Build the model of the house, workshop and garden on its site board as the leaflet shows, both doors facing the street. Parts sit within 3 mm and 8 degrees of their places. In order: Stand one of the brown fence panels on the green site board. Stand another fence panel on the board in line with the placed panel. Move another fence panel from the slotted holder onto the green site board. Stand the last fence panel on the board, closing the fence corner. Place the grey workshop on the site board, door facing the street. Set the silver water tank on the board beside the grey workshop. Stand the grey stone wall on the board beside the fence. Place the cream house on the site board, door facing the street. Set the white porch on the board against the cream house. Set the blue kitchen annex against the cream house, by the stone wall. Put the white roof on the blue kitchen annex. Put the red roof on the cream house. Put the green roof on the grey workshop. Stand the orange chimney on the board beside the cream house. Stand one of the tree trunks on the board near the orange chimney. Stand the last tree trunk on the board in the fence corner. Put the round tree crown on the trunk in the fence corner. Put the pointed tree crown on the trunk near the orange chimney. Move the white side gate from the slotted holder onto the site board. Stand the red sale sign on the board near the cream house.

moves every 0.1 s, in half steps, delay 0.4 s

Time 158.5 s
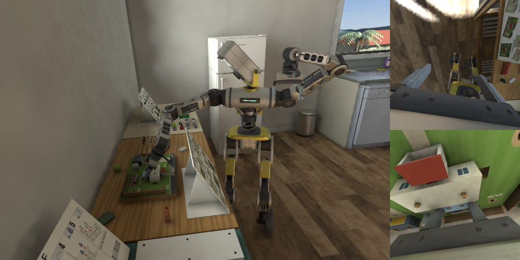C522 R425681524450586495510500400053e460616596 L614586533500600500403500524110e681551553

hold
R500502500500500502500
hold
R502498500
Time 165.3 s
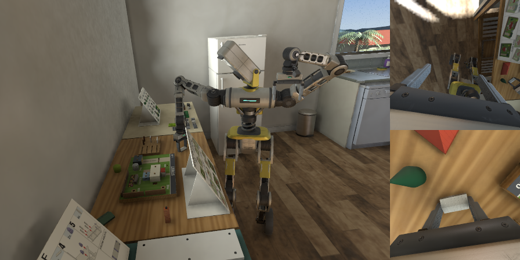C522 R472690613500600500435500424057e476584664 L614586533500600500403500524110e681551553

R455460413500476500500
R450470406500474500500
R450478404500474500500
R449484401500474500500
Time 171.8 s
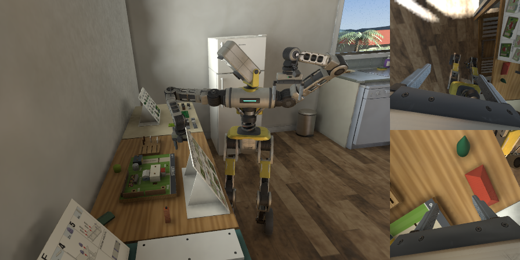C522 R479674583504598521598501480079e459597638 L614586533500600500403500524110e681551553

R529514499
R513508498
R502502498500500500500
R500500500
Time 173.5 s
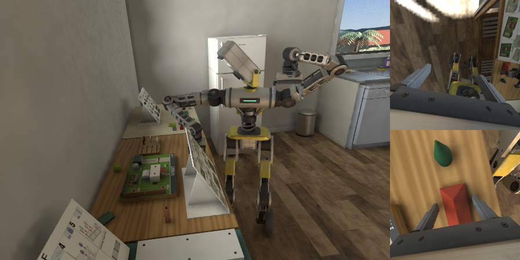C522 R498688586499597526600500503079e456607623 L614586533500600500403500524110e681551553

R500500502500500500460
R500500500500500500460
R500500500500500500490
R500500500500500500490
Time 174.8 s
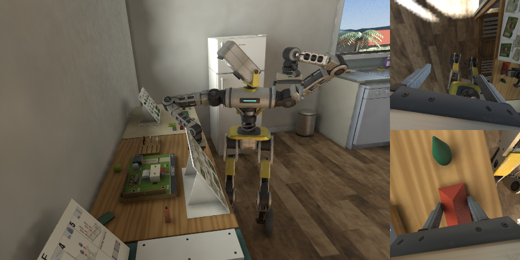C522 R498689586499597526600500503058e456608623 L614586533500600500403500524110e681551553

R464468500500534500500
R466478498500538500500
R468484496500538500500
R467486494500538500500
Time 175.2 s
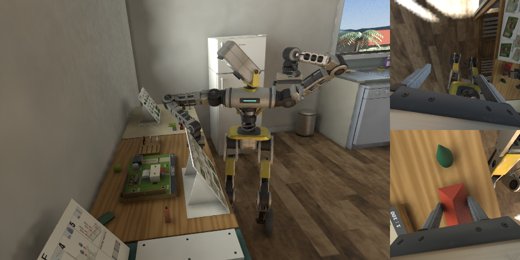C522 R496683585500597526600500499058e457605626 L614586533500600500403500524110e681551553

R467486492500536500500
R467488492500536500500
R467490492500538502500
R467490490500538502500
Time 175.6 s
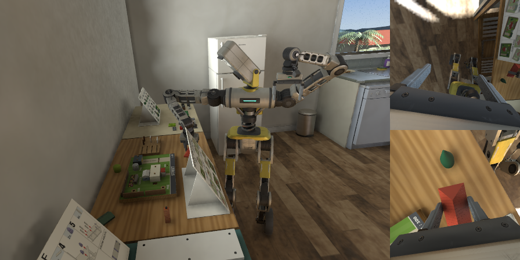C522 R488678585507597525596500472058e458599633 L614586533500600500403500524110e681551553

R468490488500536500500e502502511
R466492486500536500500
R466494484500538500500
R468494484500538500500
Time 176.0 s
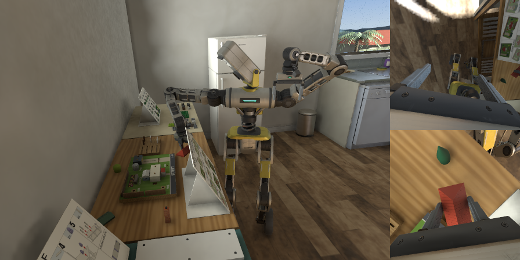C522 R481675583514597522584500446058e459596637 L614586533500600500403500524110e681551553

R469492482500536500500
R469492482500536500500
R469494480500538500500
R469494478500538502500
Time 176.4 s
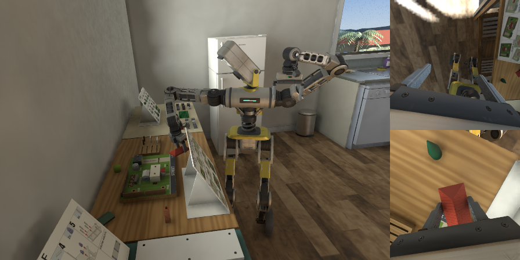C522 R474674580519597517566500425058e459596639 L614586533500600500403500524110e681551553

R470494476500536502500
R470496476498536500500
R470496474498538500500
R472496475500538500500
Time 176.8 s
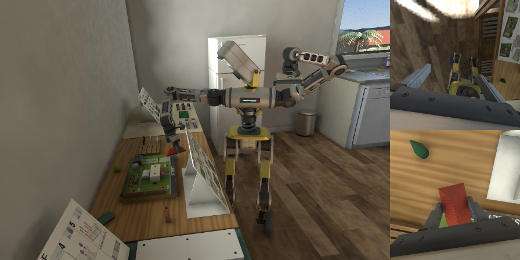C522 R467672576524597511542500409058e459596638 L614586533500600500403500524110e681551553

R474494473500536500500
R475496471500536502500
R473496471500538502500
R473496471500538500500
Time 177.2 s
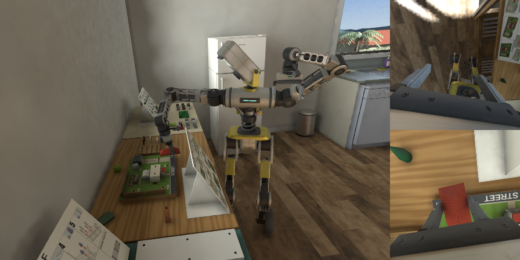C522 R460671571526597504515500401058e459597637 L614586533500600500403500524110e681551553

R475496469500538500500
R477496467500536500500
R480496466500536500500
R480498466500538502500
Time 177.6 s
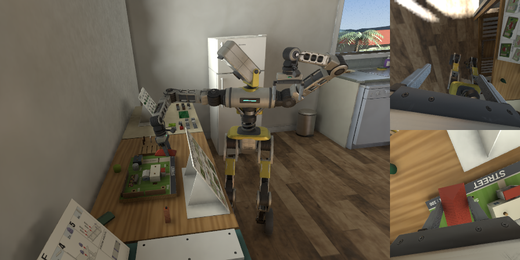C522 R454670565525597497487500401058e458598634 L614586533500600500403500524110e681551553

R480498466500538502500
R480498464498536500500
R482496464498536500500
R484496465500538500500
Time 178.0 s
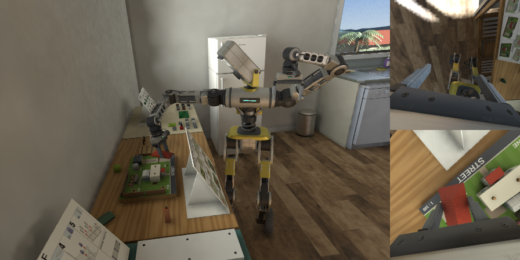C522 R449670558524597490460500409058e457600631 L614586533500600500403500524110e681551553

R484498463500538500500
R484500463500538502500
R486498463500538502500
R488498463500536500500
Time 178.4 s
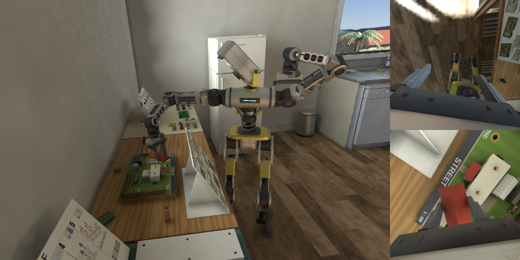C522 R445669550520597483436500424058e456602627 L614586533500600500403500524110e681551553

R489498461500536500500
R489500461500538500500
R491500462500538500500
R493500462500536502500e499500471
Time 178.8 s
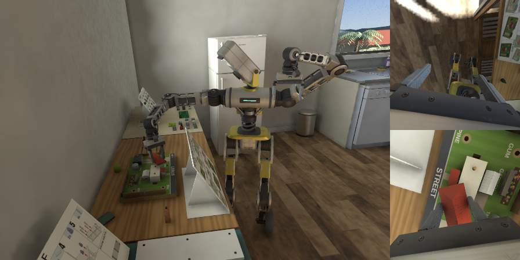C522 R442669542514597479416500445058e456604622 L614586533500600500403500524110e681551553

R495502459500530502500e500502464
R496504457498526500500
R498510465500516500500
R500510476500508500500
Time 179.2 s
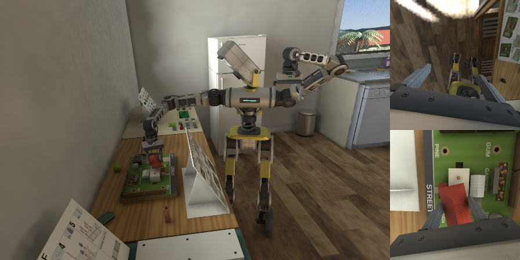C522 R440669534508597476404500471058e456606616 L614586533500600500403500524110e681551553

R500506488
hold
hold
hold
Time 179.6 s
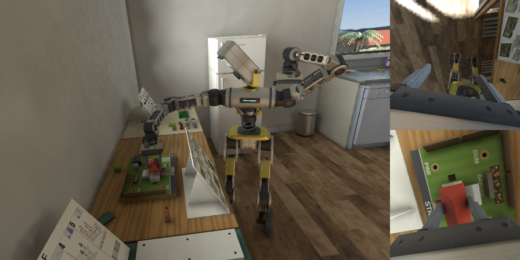C522 R439670525503597474401500489058e456607608 L614586533500600500403500524110e681551553

R500506500
R500512500
R500514500
R500512498
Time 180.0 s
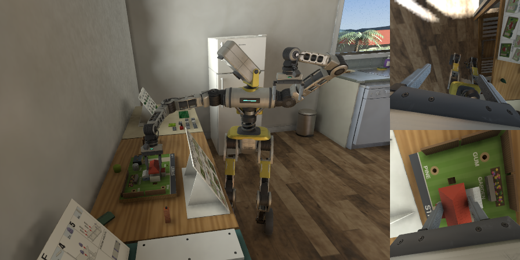C522 R439671524502597474400500491058e457608607 L614586533500600500403500524110e681551553

R500508498
R500508500
R500508500
hold
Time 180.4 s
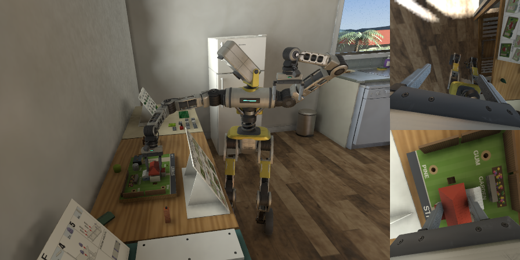C522 R439673524502597474400500491058e457609606 L614586533500600500403500524110e681551553

R500502500
hold
hold
R500502500500500500511
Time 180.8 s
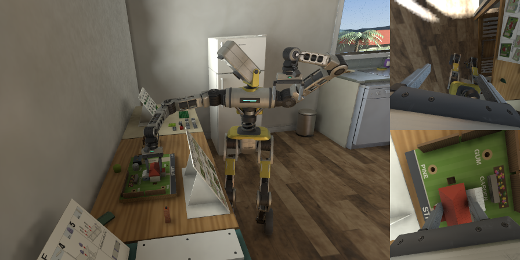C522 R439675523502597474400500491058e457609606 L614586533500600500403500524110e681551553

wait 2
R500500500
R500492500
R500478500
R497462508
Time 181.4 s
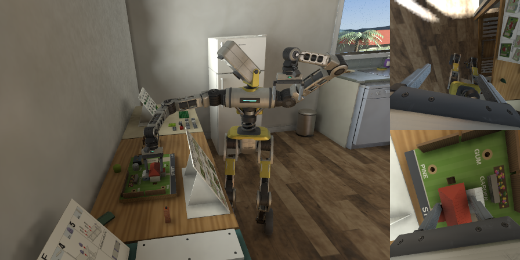C522 R439675523502597474400500491069e457609606 L614586533500600500403500524110e681551553

R490450523500502500500
R476454544500508500500
R463468569498514500500
R456482586496520499500
R453490593494522499500
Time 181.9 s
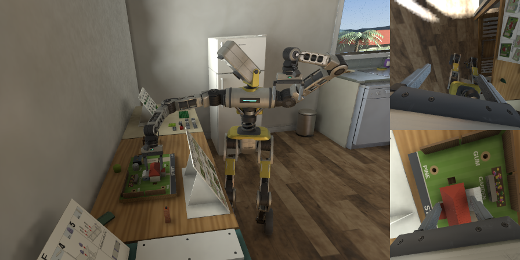C522 R439671524502597474400500491069e456608607 L614586533500600500403500524110e681551553

R453496593496522501500
R453498591496522501500
R453498591496522499504
R451498593496522499500
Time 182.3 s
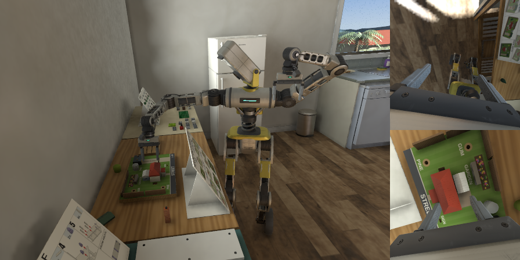C522 R431663538500596472400500501069e456603621 L614586533500600500403500524110e681551553

R451498593496522501503e522482559
R451498593496520501500
R451498591496522501500
R453500593496522501500
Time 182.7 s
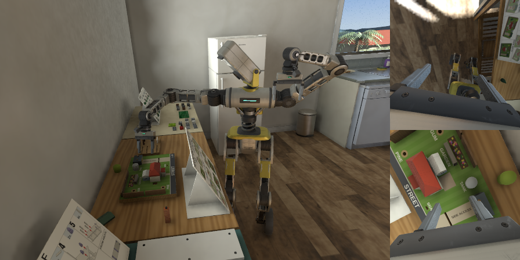C522 R421662558494595469402500517071e459597637 L614586533500600500403500524110e681551553

R453500591496522501500
R453500591498522502500
R457504582498518502500
R463506571498512502500
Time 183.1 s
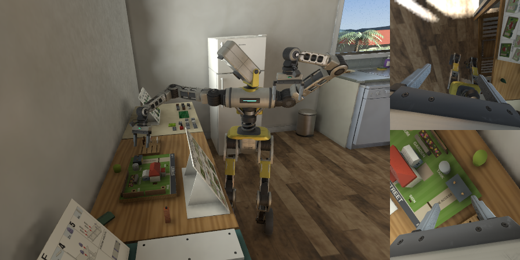C522 R410662578488594467406500533074e464593648 L614586533500600500403500524110e681551553

R472508552498508502500
R484512532
R491510515
hold
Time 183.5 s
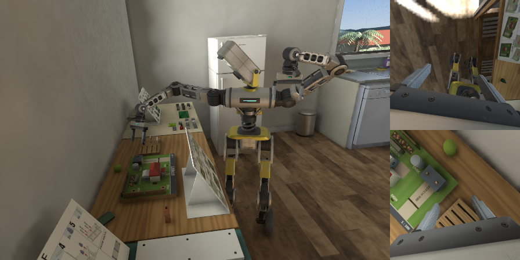C522 R401662597482593467412500547074e467591655 L614586533500600500403500524110e681551553

R500502500
hold
hold
B500500504
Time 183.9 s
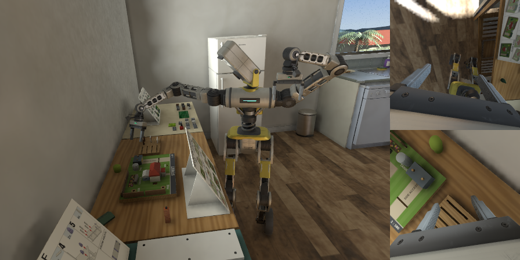C522 R396664605481592467414500551074e468592656 L614586533500600500403500524110e681551553

B500500517
B500500534
R501498496 B500500549
R501498496 L502500500 B500500560
R501500496 L502500501 B500500565
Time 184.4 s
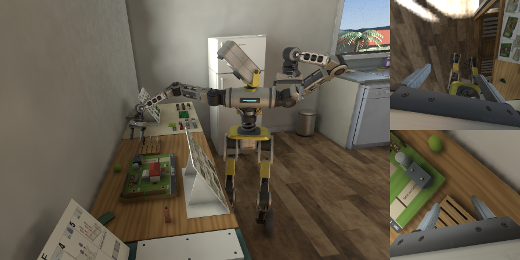C522 R396665605481592467414500550074e468592655 L614586533500600500403500523110e681551553

B500500564
B500500557
R499500502 B500500546
B500500532
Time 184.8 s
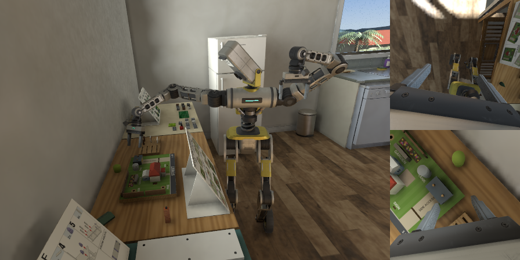C522 R399664579486592464408500538074e463592638 L625586538500600500400500510110e688551567

R498500504 B500500514
R497500505 L498500499 B504500502
B512500499
R501502498 B522500500
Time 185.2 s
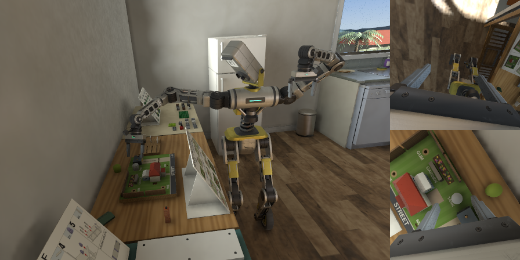C522 R409664546492592463402500521074e461592616 L638586546500600500400500492110e695551585

Re501504503 B531500500
B539500500
B547500500
B553500501
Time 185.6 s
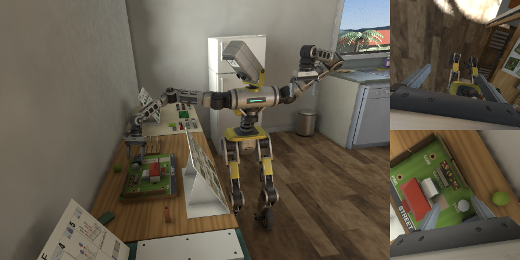C522 R410664541493592462402500519074e461592612 L640586545500600500401500490110e696551586

B559500501
B563500500
B566500500
B568500500
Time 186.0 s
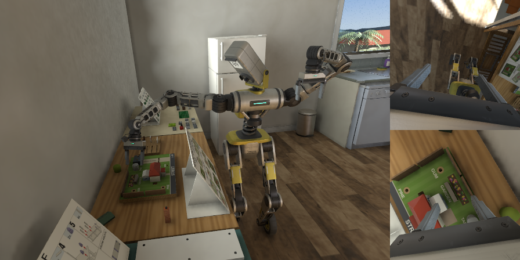C522 R412665524493592462402500519074e463593596 L641586529500600500401500490110e698551569

B569500501
B568500501
B566500500
B563500500
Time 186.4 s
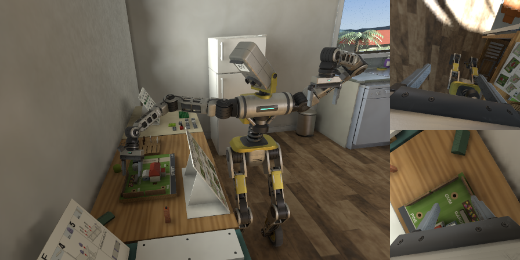C522 R415665497493592462402500519074e466593569 L644586502500600500401500490110e700551543

B559500500
B554500500
B547500500
B539500501
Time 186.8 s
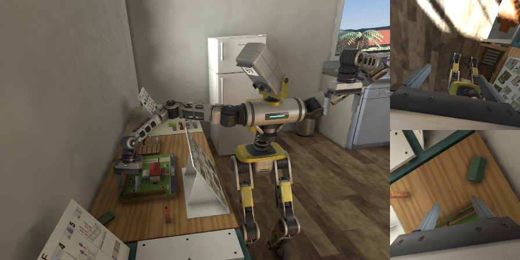C522 R418665467493592462402500519074e468593539 L647586472500600500401500490110e703551513

B531500501
B522500500
B513500500
B505500497
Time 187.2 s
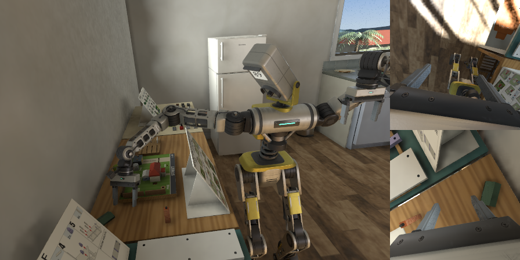C522 R420665443493592462402500519074e471593515 L650586448500600500401500490110e706551489

B500500486
B499500468
R498500504500502500500 B500500454
L498500499 B501500450
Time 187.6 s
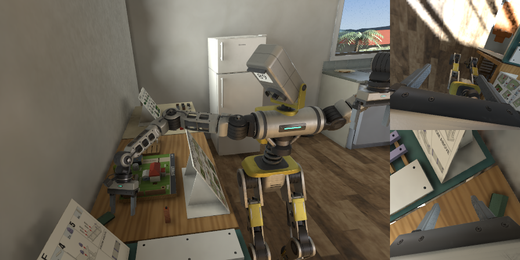C522 R422665433493592462402500519074e472593504 L651586438500600500401500490110e707551479

B501500456
B500500471
hold
R501500496
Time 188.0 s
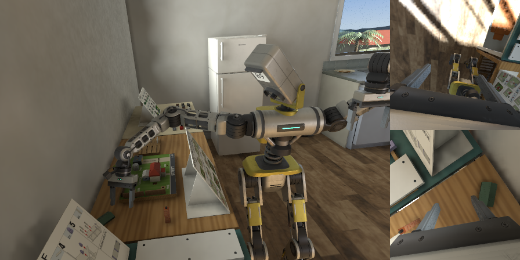C522 R416665448489592463404500527074e472593515 L645586434500600500400500498110e704551470

hold
hold
hold
R489496494500502500500
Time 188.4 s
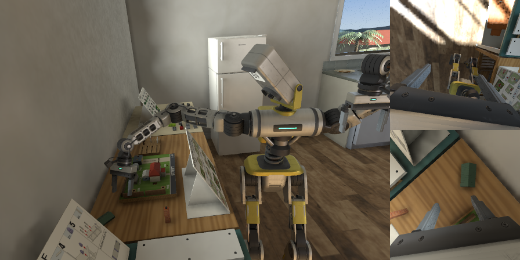C522 R411665465486592464407500536074e474593527 L638586430500600500400500507110e700550460

R475494482497506501500
R454502468493512502500
R438516460490520503500
R435536457492524505500
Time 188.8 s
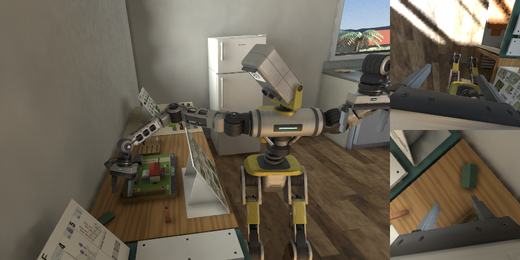C522 R412665464486592464407500536074e474593526 L638586430500600500400500507110e701551461

R442552462491526507500
R458558474491522507500
R475556487494518506500
R489542496496512505500
